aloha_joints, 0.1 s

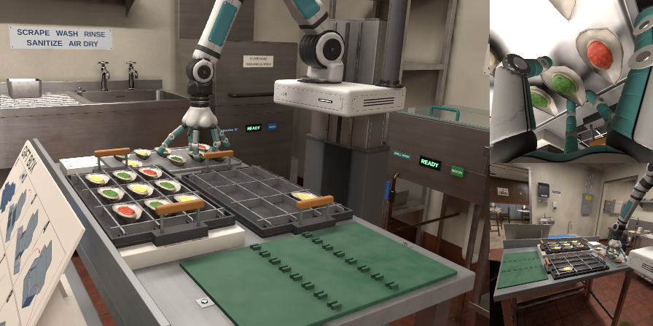R joints 14 30 126 0 24 -95, 460 -95 25, 0 0 -100, 15 99 0, 64, tips 0 -59 146, 111 -36 129, 19 26 147, -17 23 148, -111 -36 130. Torso joints 769. Base. Camera 1187 1079 377, -59 -77 -26, -80 60 3
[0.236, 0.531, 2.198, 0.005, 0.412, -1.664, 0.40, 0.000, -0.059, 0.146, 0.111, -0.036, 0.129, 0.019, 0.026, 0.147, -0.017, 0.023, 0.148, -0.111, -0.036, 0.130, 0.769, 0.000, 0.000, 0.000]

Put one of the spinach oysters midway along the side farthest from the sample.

[0.198, 0.439, 2.229, -0.013, 0.469, -1.601, 0.31, 0.000, -0.052, 0.145, 0.112, -0.037, 0.129, 0.012, 0.020, 0.145, -0.010, 0.017, 0.145, -0.112, -0.036, 0.129, 0.769, 0.000, 0.000, 0.000]
